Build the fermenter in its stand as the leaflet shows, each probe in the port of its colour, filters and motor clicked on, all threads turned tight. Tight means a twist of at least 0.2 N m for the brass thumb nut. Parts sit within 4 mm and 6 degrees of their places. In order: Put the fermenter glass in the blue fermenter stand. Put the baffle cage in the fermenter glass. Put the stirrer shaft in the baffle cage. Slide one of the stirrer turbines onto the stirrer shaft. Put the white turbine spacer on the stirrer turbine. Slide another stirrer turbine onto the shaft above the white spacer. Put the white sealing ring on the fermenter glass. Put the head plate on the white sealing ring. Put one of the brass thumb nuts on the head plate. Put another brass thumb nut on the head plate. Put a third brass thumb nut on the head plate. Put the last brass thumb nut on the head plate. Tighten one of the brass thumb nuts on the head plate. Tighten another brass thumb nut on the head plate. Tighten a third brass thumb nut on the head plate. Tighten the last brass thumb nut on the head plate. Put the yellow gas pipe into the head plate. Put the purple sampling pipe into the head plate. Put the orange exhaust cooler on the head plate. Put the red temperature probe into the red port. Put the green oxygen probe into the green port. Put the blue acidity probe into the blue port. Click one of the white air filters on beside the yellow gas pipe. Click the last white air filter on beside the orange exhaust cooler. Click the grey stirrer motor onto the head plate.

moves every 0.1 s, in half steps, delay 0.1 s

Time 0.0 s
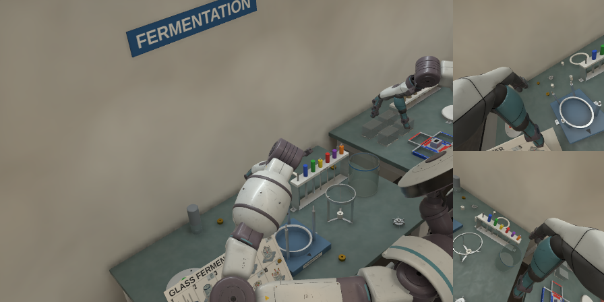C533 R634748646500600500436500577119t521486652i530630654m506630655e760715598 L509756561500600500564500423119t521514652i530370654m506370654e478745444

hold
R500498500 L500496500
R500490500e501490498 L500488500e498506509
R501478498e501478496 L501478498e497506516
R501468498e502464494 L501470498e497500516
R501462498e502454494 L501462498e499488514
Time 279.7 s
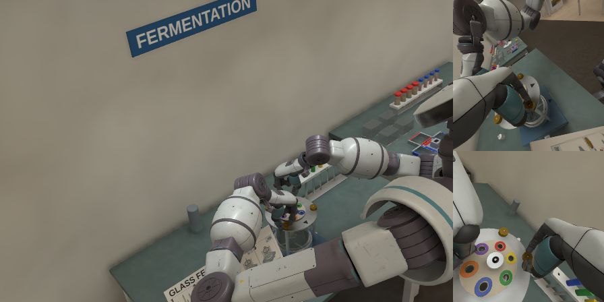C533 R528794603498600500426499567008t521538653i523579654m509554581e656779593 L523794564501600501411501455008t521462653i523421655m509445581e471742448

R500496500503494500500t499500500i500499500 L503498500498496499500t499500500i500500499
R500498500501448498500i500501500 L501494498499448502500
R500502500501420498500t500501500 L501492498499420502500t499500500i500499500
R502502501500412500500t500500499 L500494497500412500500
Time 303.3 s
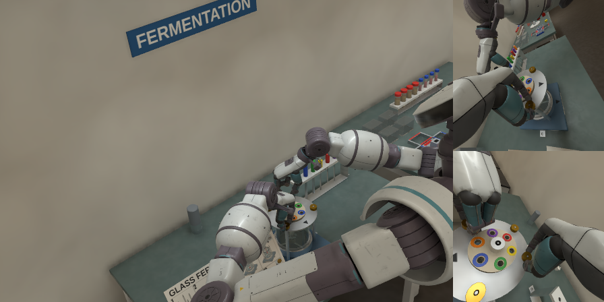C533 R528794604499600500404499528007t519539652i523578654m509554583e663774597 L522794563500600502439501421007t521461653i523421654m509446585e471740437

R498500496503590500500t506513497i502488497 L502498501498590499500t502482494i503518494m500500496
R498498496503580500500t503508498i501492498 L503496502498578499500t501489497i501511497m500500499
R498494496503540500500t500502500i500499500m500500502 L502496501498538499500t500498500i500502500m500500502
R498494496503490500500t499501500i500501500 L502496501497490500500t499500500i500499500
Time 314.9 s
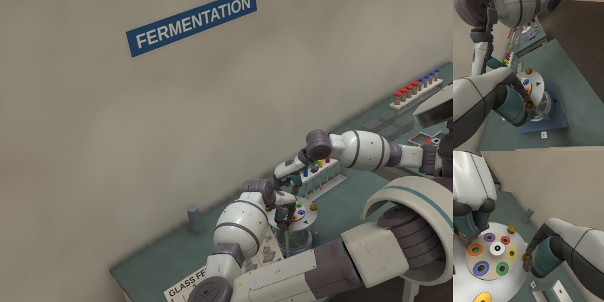C533 R527794603499600500408499540008t518538652i524578654m508554583e662772599 L522794563500600502430501429007t525461653i523420655m509446581e470739440

R501498496503582500500t504506499i500494499m500500499 L504496501498584499500t498490497i502512497m500499499
R501496496503544500500t501502500i500498500m500500502 L500496503498544499500t499497499i500502500m500500501
R501496498501496498500t499500500i500499499 L499496502497496500500t499499499i500498500m500501502
R502500501501450498500t499500499i500499499 L500494500499448502500t499499500e493486457
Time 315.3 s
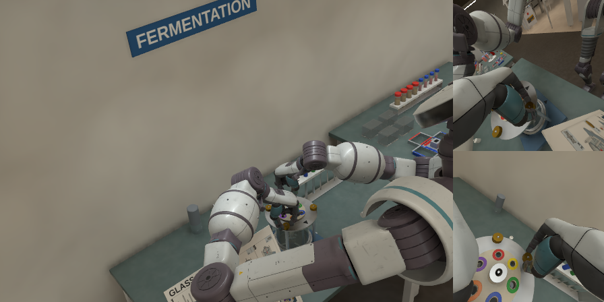C533 R527793603498600501433498574010t519536653i523579655m509554582e656777594 L523794563502600501407502465009t526463653i523421655m509446580e471740448

R502502501501420498500t500500499i500500499 L501492498499420502500t499500500i500499500
R502502501500412500500t500499500 L502494497502412501500i500499500
R502502501497416500500t500497500i500502500 L500500497503416500500t500501500i500497500e509522439
R499502502497418500500i500502500 L498502499503418500500t500502500i500499500m500500501
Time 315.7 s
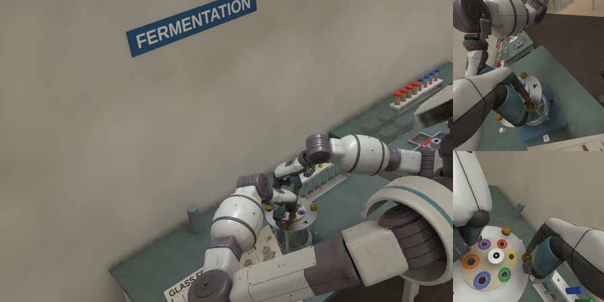C533 R528793603499600502405498532012t518535653i523581654m509554583e664768602 L523792563500600501437500423011t525464653i523419655m509446581e470739436

R499502502497418500500 L497502498503418500500
R497498500497418500500 L498498499503420502500t499502500m500500503
R499498502497416500500t502499500m500500504 L501500498503416502500t498502500m500500506
R498500499496412499500m500500507 L501500498503412502500i500499500m500500508
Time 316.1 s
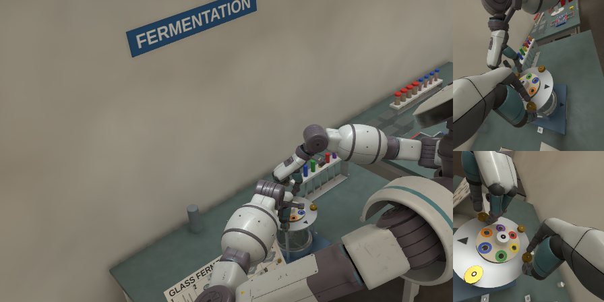C533 R527794603499600501403499476015t518533652i523583654m509554583e662761607 L523793563500600501488501401013t524466653i523418655m509446583e473746431

R497496500496406499500t502500501m500500507 L501502498503406502500t498501500m500500503
R496492499497400500500t502500501m500501505 L500508497502400504500m500500503
R497492500497418500500m500500503 L501508498502418504500m500500503
R497494500498456499500m500500502 L500502500500456503500
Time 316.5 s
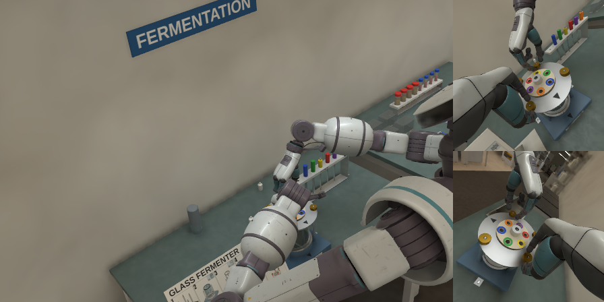C533 R527793603498600500438499422016t521532653i523583654m509554591e648756609 L523794562500600501551501414015t522467653i523417655m509447590e480759440

Rm500500501 L500498500500486503500m500499502
hold
R500500497498498499500
hold
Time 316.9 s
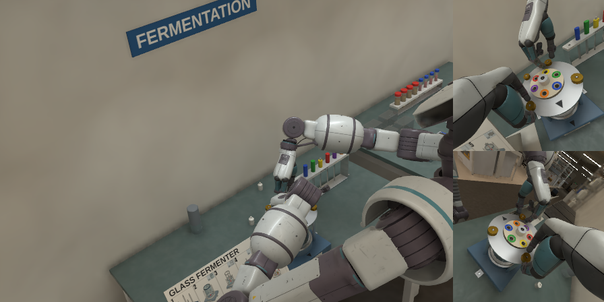C533 R527793603499600499447499415016t521532653i523583654m509554592e646755609 L523794562498600502560502420015t522467653i523417655m509446592e481761442

hold
R500504500500508500500t500504500i500499501 L498500503498508499500t499497500i500503500m500500501
R502506501500522500500t500505500i500497501 L498500503498520499500t499496500i500505500
R502506501500554500500i500496500 L498498503498552499500t500496499i500504499
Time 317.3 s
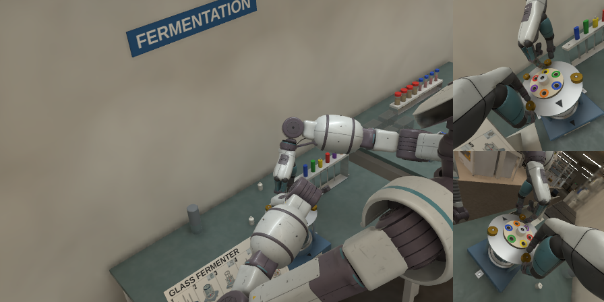C533 R527793603500600498444498417014t521534653i523583655m509554592e647756609 L523794563499600501557502418013t522466653i523418655m509446593e480760441

R502502501500582500500t500505499i500495499 L499500502500582500500t502482495i503517495m500500497
R503500500502594501500t501512497i501489497m500500497 L497498500501594498500t503470490i505529489m500501496e464428445
R502498497500590503500t502515495i502486495m500499496e562550472 L497498500501590496500t504459483i507538483m500501496
R501498498500586503500t503515496i502486496m500500496e542560465 L499498502501586496500t502459482i508540481m500500496
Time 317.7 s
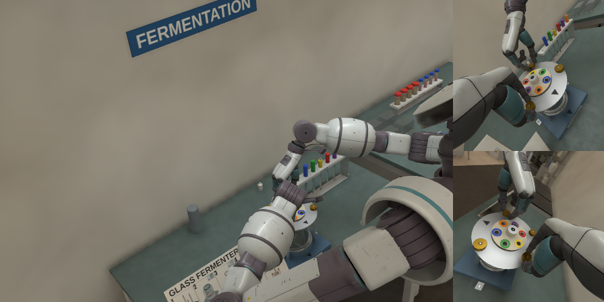C533 R527794603500600499409500458009t519538653i523579655m509554591e661762606 L522794563498600501507501400007t524462653i523421654m509446590e474747432

R502500501500584503500t505516496i502485496m500500496 L500498503501584496500t501462483i508538482m500500496
R502498501502582501500t509523493i503480493m500500496 L502498501500582497500t497467487i506533486m500500496
R501498498502580501500t510524492i504478492m500500496 L502496501500582497500t494473490i505529489m500500496
R502498494503580500500t510519494i503482494m500500496 L503498502500582497500t493477492i505525491m500500496
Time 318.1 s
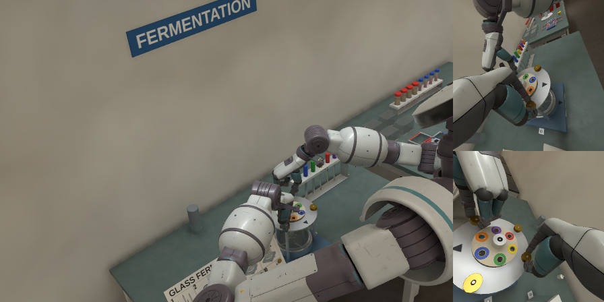C533 R527794604499600499401499515006t515539652i524577654m509554586e664771601 L522794563500600501451501413006t529461653i523421654m509446585e471741435

R502498494503572500500t512515496i501486496m500500496 L503498500500574497500t491482494i503520494m500500496
R499498492503556500500t513513497i501487496m500500496 L500496500498556499500t490485495i503517495m500500497
R497498490503542500500t513511498i501488497m500501497 L498498503498542499500t489487496i501513496m500499497
R497498490503536500500t512511498i501489497 L496498505498536499500t488488496i502512496
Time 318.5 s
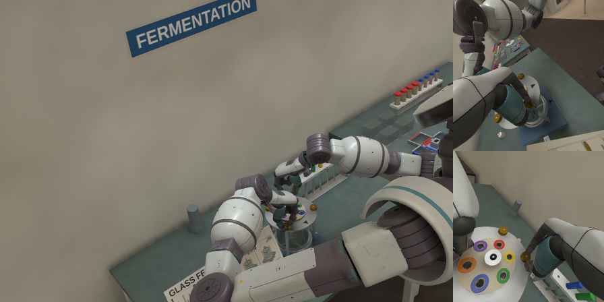C533 R528794604498600500417498556005t515540652i524578654m509554580e659777595 L523794563501600501418502443007t529462653i523422654m509446580e471741443

R498500493501534498500t513510498i501490497m500502499 L496498505500534500500t488488496m500498499
R496500495500534500500t511507499i500492498m500501499 L495498506499534502500t489487495i502513496
R496500495500528500500t507504500i500496499 L496500505499528502500t497490497i502509497
R495496494500508500500t501501500i500499500m500499500 L496500505500510500500t501497500i500503500m500501500
